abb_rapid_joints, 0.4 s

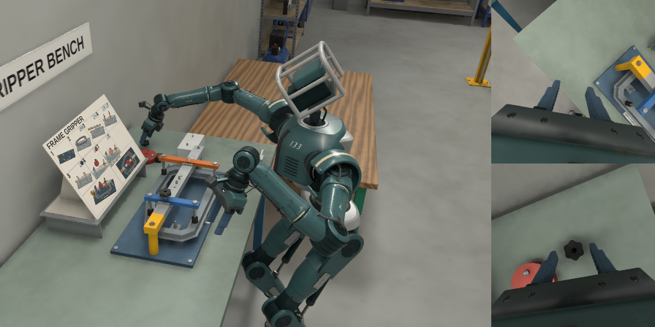R joints 98 70 -108 67 -99 62 39, 540 -604 44, 33 -26 -91, -60 -80 0, 60. L joints 91 61 -54 103 -99 108 41, 483 344 259, 40 4 -92, 8 -100 0, 49. Torso joints 335. Base. Camera 779 1351 1086, -30 -80 -51, -95 32 5
T_ROB_R: MoveAbsJ [98.4,69.8,-107.7,67.4,-99.0,62.0,38.8], vmax, fine, tool0;
T_ROB_R: g_MoveTo 60.4;
T_ROB_L: MoveAbsJ [90.9,61.3,-54.4,102.7,-99.2,108.5,40.7], vmax, fine, tool0;
T_ROB_L: g_MoveTo 49.0;
Set_torso [334.6];
Set_base [0.0,0.0,0.0];

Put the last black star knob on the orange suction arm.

T_ROB_R: MoveAbsJ [96.1,68.3,-109.5,64.7,-97.2,58.0,37.5], vmax, fine, tool0;
T_ROB_L: MoveAbsJ [90.7,61.5,-54.5,103.0,-99.3,108.2,40.8], vmax, fine, tool0;
Set_torso [336.4];
Set_base [0.1,0.1,0.0];
